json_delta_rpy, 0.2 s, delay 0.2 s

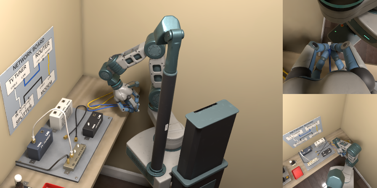R 327 37 59, -31 -44 -84, -12 90 -43, 11, tips 0 -16 158, 16 0 158, 0 14 156, -15 0 156. Base. Camera -910 912 1312, 64 -47 -61, -55 -83 7

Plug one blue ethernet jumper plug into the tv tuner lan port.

{"arm": {"position": {"x": 20.8, "y": 15.1, "z": 19.2}, "rotation": {"roll": 7.1, "pitch": -6.9, "yaw": -1.7}, "grip": 0.00}}
